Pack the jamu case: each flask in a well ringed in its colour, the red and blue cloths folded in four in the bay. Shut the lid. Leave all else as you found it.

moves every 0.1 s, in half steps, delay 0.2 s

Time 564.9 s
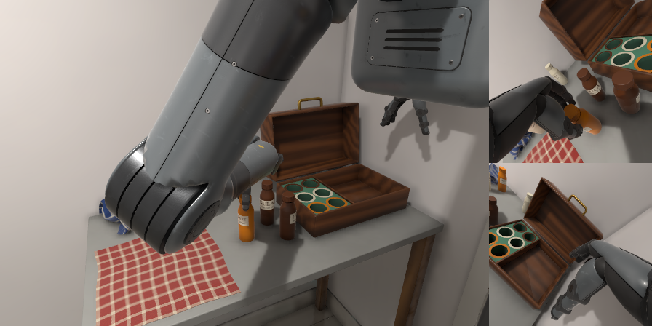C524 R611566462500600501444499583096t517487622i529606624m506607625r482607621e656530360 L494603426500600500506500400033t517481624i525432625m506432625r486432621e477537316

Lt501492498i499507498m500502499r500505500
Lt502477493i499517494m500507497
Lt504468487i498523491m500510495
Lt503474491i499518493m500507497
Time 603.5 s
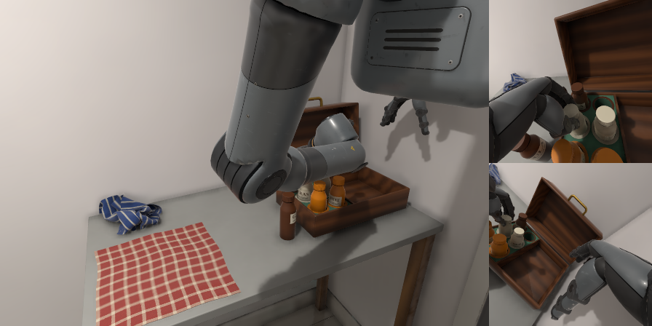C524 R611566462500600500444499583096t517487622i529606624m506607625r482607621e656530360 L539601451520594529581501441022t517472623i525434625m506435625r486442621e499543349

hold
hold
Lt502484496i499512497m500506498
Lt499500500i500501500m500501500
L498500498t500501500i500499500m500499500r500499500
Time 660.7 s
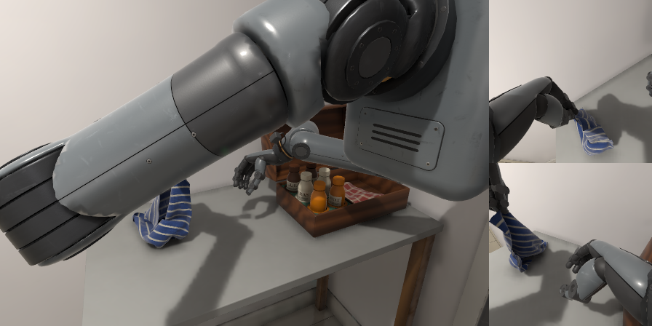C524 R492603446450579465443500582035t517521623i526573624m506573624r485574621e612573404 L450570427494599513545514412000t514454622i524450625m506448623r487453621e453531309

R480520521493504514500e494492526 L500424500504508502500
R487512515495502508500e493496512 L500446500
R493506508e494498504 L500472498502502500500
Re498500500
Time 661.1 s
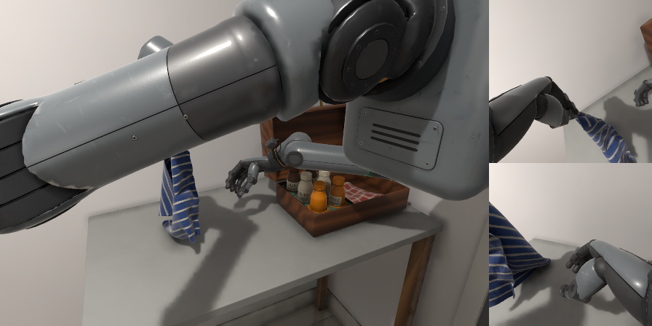C524 R487607451441571461445500583035t517521623i526573624m506573624r485574621e610571410 L451553426493598516540517410000t514454622i524450625m506448623r487453621e450523307

hold
hold
hold
hold
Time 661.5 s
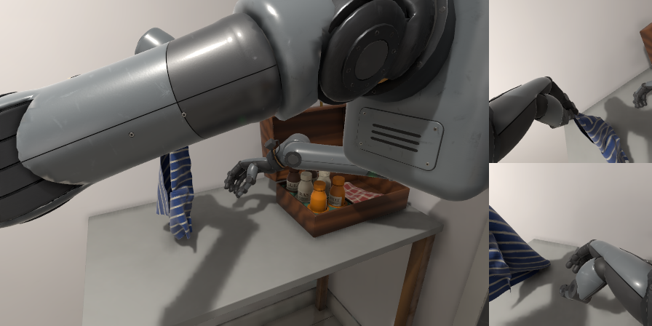C524 R487608451441571461445500583035t517521623i526573624m506573624r485574621e610571410 L451552426493598516539518410000t514454622i524450625m506448623r487453621e450522307

hold
hold
hold
hold
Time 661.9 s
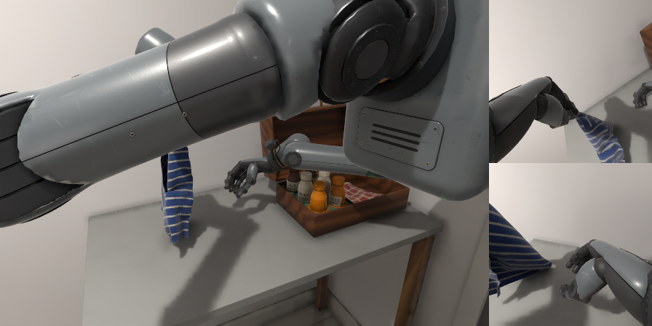C524 R487608451441571461445500583035t517521623i526573624m506573624r485574621e610571410 L451552426493598516539518410000t514454622i524450625m506448623r487453621e450522307

hold
hold
hold
hold
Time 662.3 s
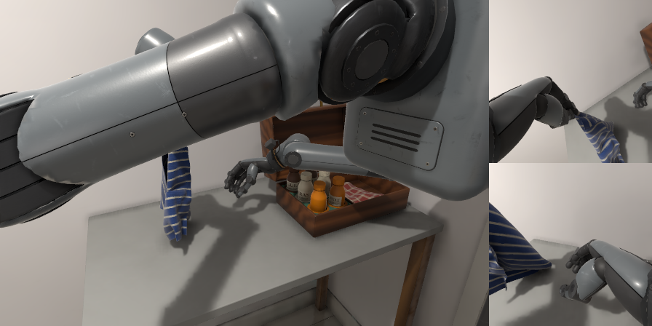C524 R487608451441571461445500583035t517521623i526573624m506573624r485574621e610571410 L451552426493598516539518410000t514454622i524450625m506448623r487453621e450522307

hold
hold
hold
hold
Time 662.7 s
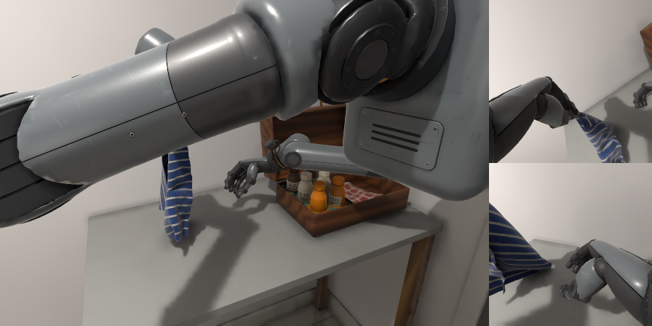C524 R487608451441571461445500583035t517521623i526573624m506573624r485574621e610571410 L451552426493598516539518410000t514454622i524450625m506448623r487453621e450522307

hold
hold
hold
hold
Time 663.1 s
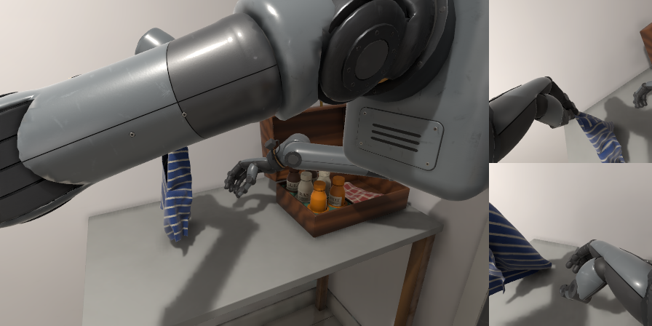C524 R487608451441571461445500583035t517521623i526573624m506573624r485574621e610571410 L451552426493598516539518410000t514454622i524450625m506448623r487453621e450522307

hold
hold
hold
hold
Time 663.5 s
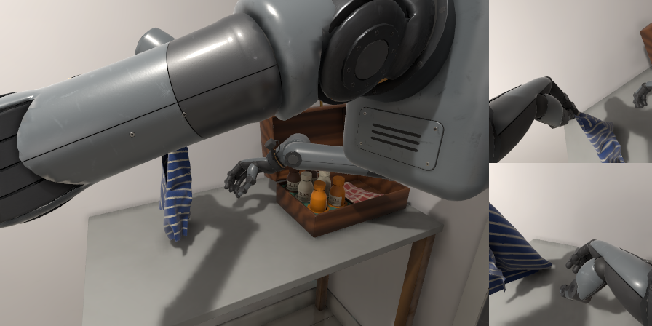C524 R487608451441571461445500583035t517521623i526573624m506573624r485574621e610571410 L451552426493598516539518410000t514454622i524450625m506448623r487453621e450522307

hold
hold
hold
hold
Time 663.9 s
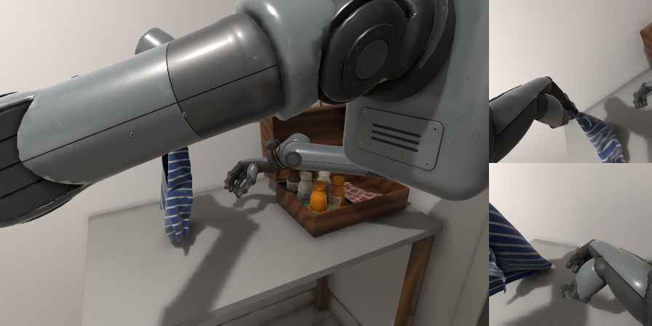C524 R487608451441571461445500583035t517521623i526573624m506573624r485574621e610571410 L451552426493598516539518410000t514454622i524450625m506448623r487453621e450522307

R497500492496500502500t500498500i500502500m500502500r500502500 L506498502500496500500
R493500483492502501500 L512496505500492500500
R488502475488502501500 L517496507500488500500
R482504467484500501500e494498504 L519496509500486500500
R479504458478500500500e495496512 L519496509500484500500
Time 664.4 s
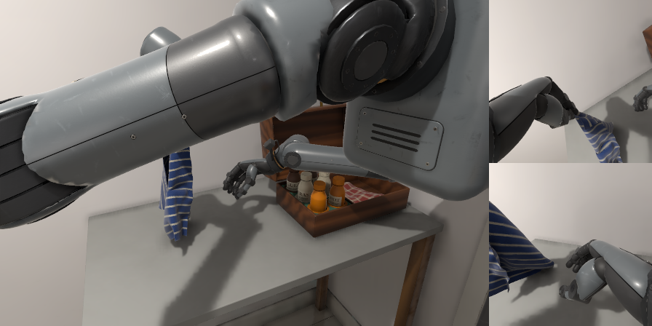C524 R486608449440569459446503584038t517519623i526575624m506575624r485575621e609572409 L452552427492598516543518412000t514454622i524450625m506448623r487453621e450523309

R479504456476502500500e492500501 L519496507500484500500
R479504456478502502500e492500501 L519496507500484500500
R481502460480502502500e495496508 L519494507500486500500
R488502473486502501500e496498506 L517494507500488500500
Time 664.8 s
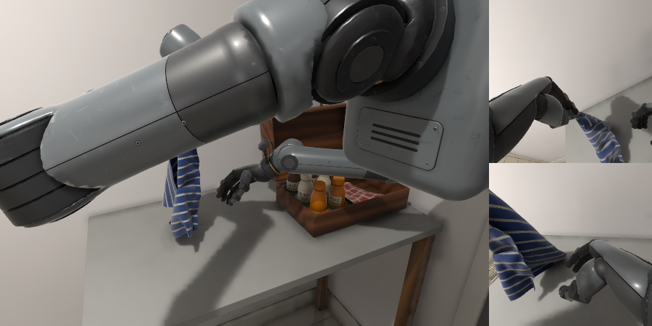C524 R481609438439560447446518582039t517519623i526575624m506575624r485576621e607572409 L457551429490598515555518418000t514454622i524450625m506448623r487453621e450528316

R491502481490500499500 L516496507500488500500
R497502490
hold
L500500498
